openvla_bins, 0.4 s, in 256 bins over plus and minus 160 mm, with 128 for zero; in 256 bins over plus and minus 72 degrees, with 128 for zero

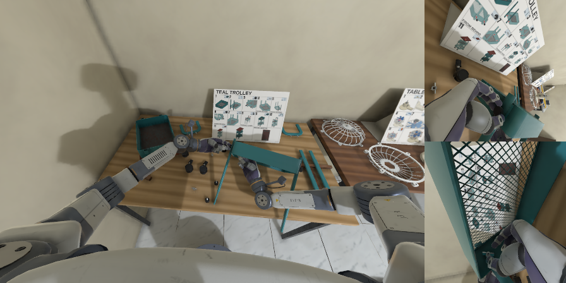R 130 56 669, -70 -72 0, 33 -32 89, 8, tips 15 30 124, 16 64 126, 6 43 75, -10 40 66, -22 39 59. L 74 27 678, 93 28 -25, -31 24 -92, 15, tips 16 -30 124, 24 -59 125, 6 -61 126, -10 -43 56, -22 -42 51. Base. Head 5 49. Camera 678, 0 -65 -76

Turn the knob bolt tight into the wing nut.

126 127 129 143 135 119 22 128 128 128 128 128 128 128 128 128 128 128 128 128 128 128 128 128 128 128 128 128 2 128 128 128 128 128 128 128 128 128 128 128 128 128 128 128 128 128 128 128 128
